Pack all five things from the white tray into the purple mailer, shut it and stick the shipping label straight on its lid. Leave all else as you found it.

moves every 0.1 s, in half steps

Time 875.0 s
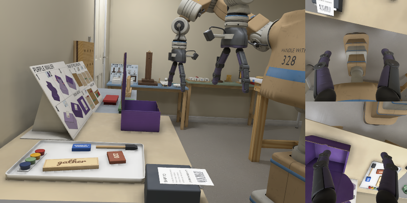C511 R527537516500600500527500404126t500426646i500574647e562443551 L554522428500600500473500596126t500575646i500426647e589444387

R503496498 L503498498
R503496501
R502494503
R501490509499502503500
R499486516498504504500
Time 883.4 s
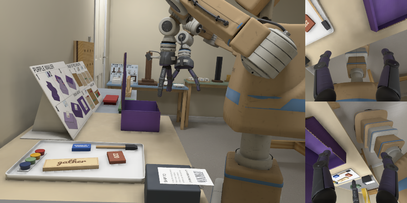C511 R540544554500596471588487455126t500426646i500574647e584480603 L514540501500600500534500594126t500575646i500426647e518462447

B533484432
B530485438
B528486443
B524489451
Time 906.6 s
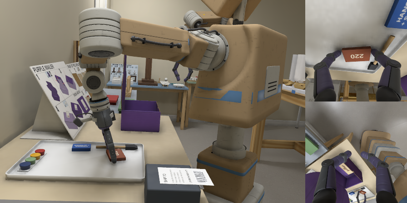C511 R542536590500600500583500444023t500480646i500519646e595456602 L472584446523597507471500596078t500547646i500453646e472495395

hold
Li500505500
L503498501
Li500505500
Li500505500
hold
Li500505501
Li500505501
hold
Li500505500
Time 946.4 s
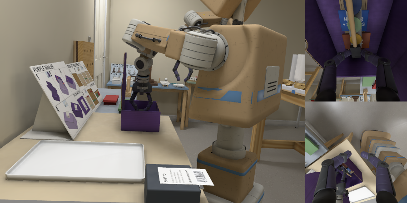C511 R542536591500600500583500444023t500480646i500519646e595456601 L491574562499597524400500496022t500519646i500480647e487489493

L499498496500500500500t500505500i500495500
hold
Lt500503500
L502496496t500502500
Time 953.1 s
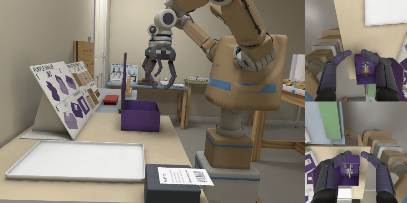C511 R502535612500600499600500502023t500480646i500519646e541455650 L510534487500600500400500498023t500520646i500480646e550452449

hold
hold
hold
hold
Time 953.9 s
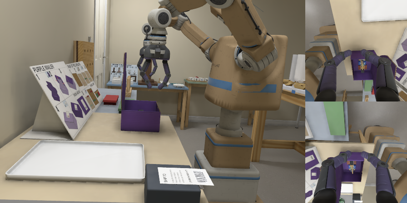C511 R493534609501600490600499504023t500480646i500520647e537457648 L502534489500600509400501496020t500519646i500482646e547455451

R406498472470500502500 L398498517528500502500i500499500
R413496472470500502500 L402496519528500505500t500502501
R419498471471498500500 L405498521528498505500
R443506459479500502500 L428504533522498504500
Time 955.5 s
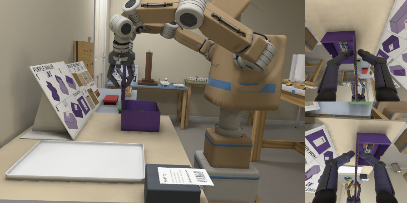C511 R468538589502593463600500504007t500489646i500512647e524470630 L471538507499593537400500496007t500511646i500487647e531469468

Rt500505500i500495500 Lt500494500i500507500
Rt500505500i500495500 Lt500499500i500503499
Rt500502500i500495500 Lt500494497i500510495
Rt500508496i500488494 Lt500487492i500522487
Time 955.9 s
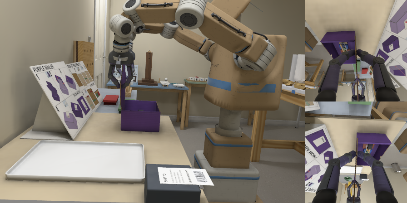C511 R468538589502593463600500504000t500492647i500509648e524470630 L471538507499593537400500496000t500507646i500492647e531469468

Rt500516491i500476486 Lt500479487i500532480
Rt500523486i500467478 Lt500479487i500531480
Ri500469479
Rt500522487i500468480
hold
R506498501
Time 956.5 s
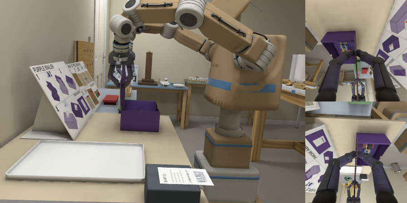C511 R468538589502593463600500505000t500494645i500507646e524470630 L471538507499593537400500496000t500506645i500493646e531469468

L506496498
hold
hold
hold
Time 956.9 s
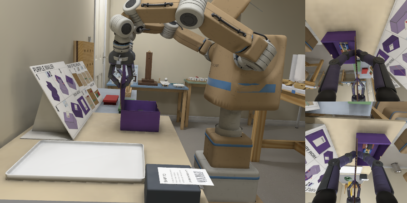C511 R468538589502593463600500504000t500494645i500507646e524470631 L472538507499593537400500496000t500506645i500493646e531469468

R508498502500516500500 L509498499500484500500
R513498501500532500500 L512498499500468500500
R514498503500536500500 L513496501500464500500
R514498503500536500500 L513498501500464500500
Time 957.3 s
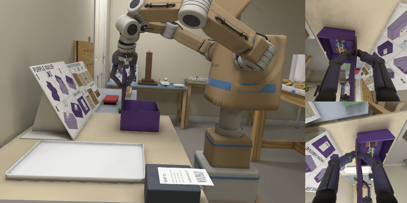C511 R470538589494593464598500483000t500494646i500507646e525471638 L473538507491593536403500474000t500506645i500493646e533469461

R514498500498536501500 L513498501500466500500
R516498499500536500500 L516498501500464500500
R517496500500536500500 L518496505501464502500e510500479
R518496498498536501500 L519496504501464502500
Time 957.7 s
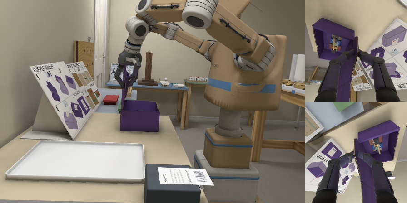C511 R472538589485593466592500460000t500494646i500507646e527472646 L475538507482593533412500453000t500506645i500493646e535470454

R521496495498536501500 L519496506500464500500
R520496494499534498500e503496505 L518496509502464499500
R520498491499536498500 L520498511502464499500
R521498488500536500500 L520498511500464500500
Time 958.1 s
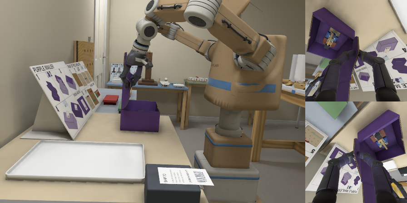C511 R476538588475593472575500434000t500494646i500507646e528472649 L479538509473593526431500428000t500507645i500493646e536470452

R521498488500534500500 L519498514500464500500
R520498486500536500500 L520496518500464500500
R519496485500536500500e497486475 L520496518500466500500
R518496483500536500500e500476468 L518496519500464500500
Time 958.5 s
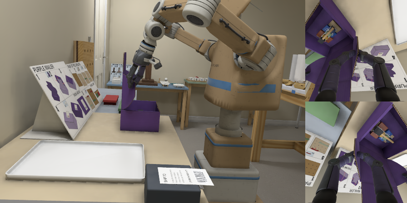C511 R479538585469593479557500418000t500494646i500507646e528470646 L482538511467593519450500414000t500506645i500493645e536468454

R518498480500536500500e501472463 L516498520500464500500e493482536
R518498480500536500500e502472457 L515496521500464500500e498474543
R515496480499536498500e503474454 L513496523500464500500e500472549
R514498478499536498500e504476449 L513498525500466500500e500474553
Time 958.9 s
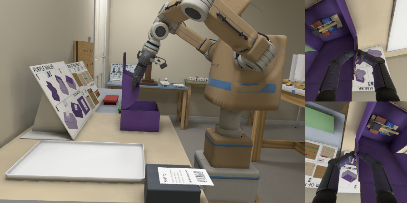C511 R482538581464593489529500404000t500494646i500507646e529464638 L485538516463593508479500402000t500506645i500493645e535463463

R512498475500536500500e500482444 L509498528500464500500e497482556
R512498475499534503500e500486444 L509498528501464502500e496486558
R514500474499534506500e505484443 L511498526501466504500e501482558
R517504476500532510500e509482446 L515504526501468509500e506482554
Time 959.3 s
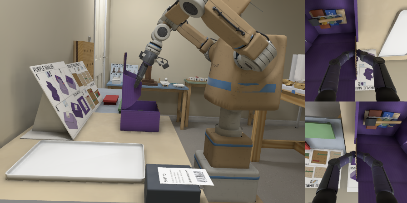C511 R484539576461592497506500400000t500494646i500507646e530459626 L486539521461592499502500400000t500506645i500493645e535459475

R530514487499520520500e511484463 L529514517502480521500e509484538
R540526499497506531500e508492480 L541524506499494530500e507490524
R543532502497498534500e501500473 L544532501498502536500e500500532
R541538503498496536500e504502446 L542538501498504536500e501500558
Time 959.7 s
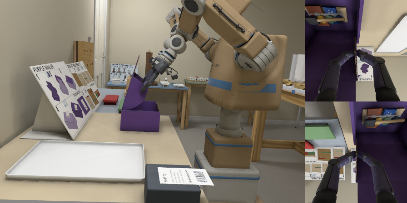C511 R491543575443582500498499400000t500494646i500507646e532456619 L493543523443582495510501401000t500506645i500493645e537456483

R536544507502494535500e510506416 L538542498497508534500e506504586
R532542507503490529500e510518406 L531542496494510531500e505518599
R518524505502492518500 L518524498497506517500
R506508501 L506508501
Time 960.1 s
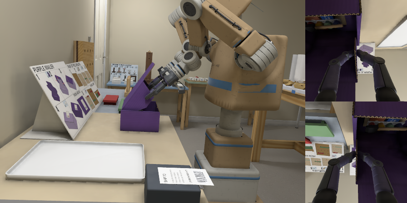C511 R497551576427568497505500400000t500494645i500507646e534458602 L499551522427568497504500400000t500506645i500493645e538458500

hold
R502500499
Rt500517491i500475486
Rt500506497i500491496
Rt500499500i500501500
Rt500497500i500503500
Rt500496500i500505500
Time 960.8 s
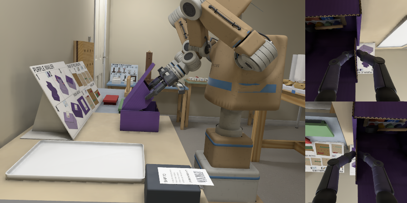C511 R497551576427568497504500400001t500492646i500509646e534459601 L499551522427568497504500400000t500506645i500493645e538458501

Rt500493500i500507500
Rt500493500i500505500
Rt500496500
R506498501501500497500t500497500i500502500
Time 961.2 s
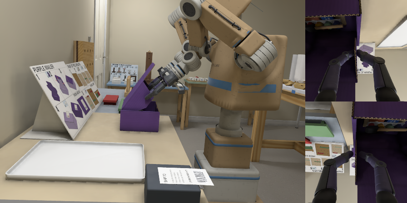C511 R497551576427568497504500400013t500484646i500514646e534459601 L499551522427568497504500400000t500506645i500493645e538458501

R518508502501500484500t500499500 Lt500479488i500530482
R531516503501500470500t500494500i500507500
R533516509502494467500t500494500
R529512517501486470500
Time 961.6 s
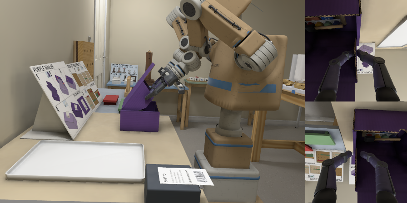C511 R502555577440580497506501400023t500480646i500519646e532458611 L499551522427568497504500400000t500506645i500493646e538458501

R516504528500476478500
R500496536499468488500
R494492541500464493500
R494490541500462493500
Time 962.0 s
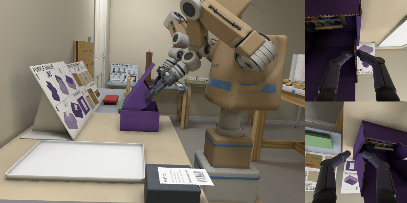C511 R503555584452586485528499404027t500478646i500522646e530461635 L499551522427568497504500400000t500506645i500493646e538458501

R493490536499462496500e522526616
R492488534499462498500
R494484531498462501500
R496482527497462502500
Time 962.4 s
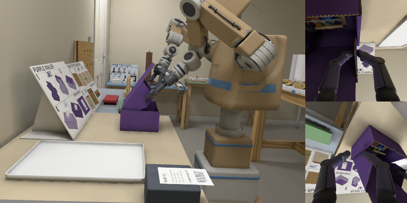C511 R502553591460587471554497416027t500478646i500522646e536467659 L499551522427568497504500400000t500506645i500493646e538458501

R498478518497464507500
R499474513497464509500
R501472504495466513500
R502468499492468517500
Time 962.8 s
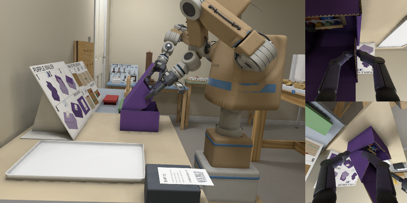C511 R501548594463583458575499434027t500478646i500522646e544473673 L499551522427568497504500400000t500506645i500493646e538458501

R504466492492470520500
R507464488489472522500
R507464485489474522500
R506464484489474522500e527518525
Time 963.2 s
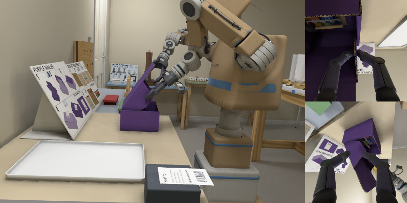C511 R502540592461573444587509451027t500478646i500522646e551478681 L499551522427568497504500400000t500506645i500493646e538458501

R506464481487472523500
R506462481488472525500
R506462484488474525500
R508464483487474523500
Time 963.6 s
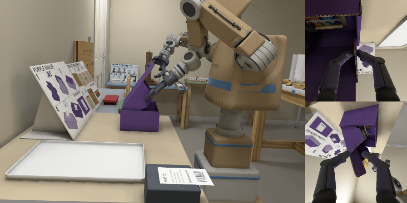C511 R503532588462560430592522469027t500478646i500522646e557483685 L499551522427568497504500400000t500506645i500493646e538458501

R506464484489474522500
R506462484489474522500
R505462482487474523500
R505464482487472523500
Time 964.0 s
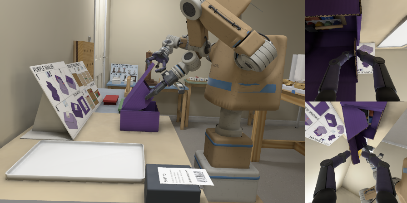C511 R504525585467549420592534483027t500478646i500522646e559486688 L499551522427568497504500400000t500506645i500493646e538458501

R505464482487472523500
R505464479487474523500
R502468467488474525500
R500478454490476521500e461494478
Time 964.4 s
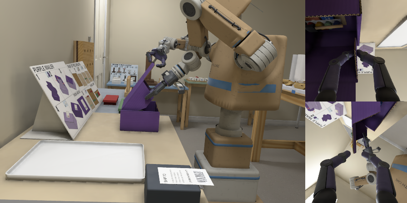C511 R504517579478535409585552500027t500478646i500522646e557488687 L499551522427568497504500400000t500506645i500493646e538458501

R496494442493486512500e451486468
R492510435496496505500
R490518432 L503500498
R492518435
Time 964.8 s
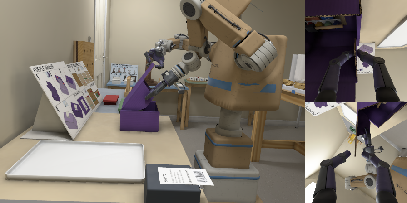C511 R503518568483531406582557504027t500478646i500522646e545486678 L499551522427568497504500400000t500506645i500493646e538458501

R496512459
hold
R503498498500500500500
Rt500505500i500496500
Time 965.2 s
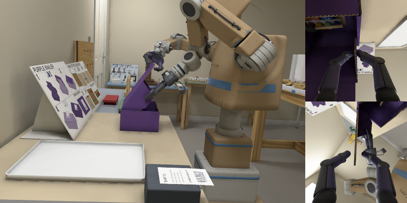C511 R502520561483531406582557503027t500478646i500522646e541486675 L499551522427568497504500400000t500506645i500493646e538458501

L502500499500500500500
Rt500505500i500496500
Rt500505500i500496500
Rt500505500i500496500
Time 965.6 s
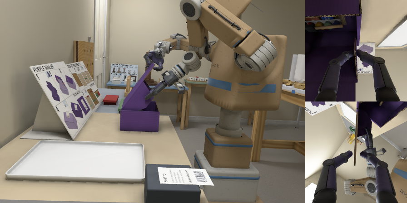C511 R502520561483531406582557504018t500483646i500517646e541486675 L499551522427568497504500400000t500506645i500493646e538458501

R502496499t500505500i500496500
Rt500505500i500496500
Rt500505500i500496500
Rt500505500i500496500
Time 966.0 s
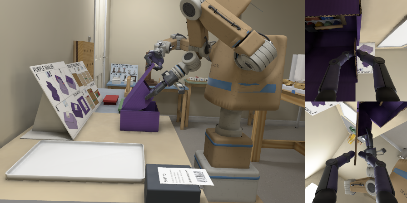C511 R501520561483531406582557504007t500489646i500513646e541486675 L499551522427568497504500400000t500506645i500493646e538458501

Rt500499500i500496500
Rt500498500i500496500
Rt500498500i500496500 L502498499
Ri500496500
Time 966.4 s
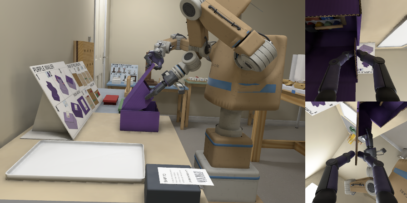C511 R501520561483531406582557504003t500489646i500508646e541486675 L499551522427568497504500400000t500506645i500493646e538458501

Ri500495500
Rt500507497i500492496
Rt500516493i500480489
Rt500523487i500471480
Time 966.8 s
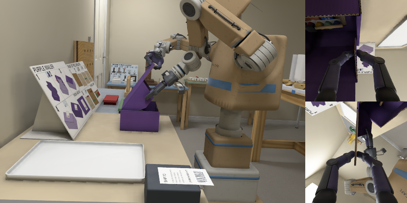C511 R501520561483531406582557504000t500491646i500505646e541486675 L499551522427568497504500400000t500506645i500493646e538458501

R503498498t500522487i500471480
Rt500522488i500470480
R503498498
R502498496
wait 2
Lt500489495i500516493
Lt500501500i500501500
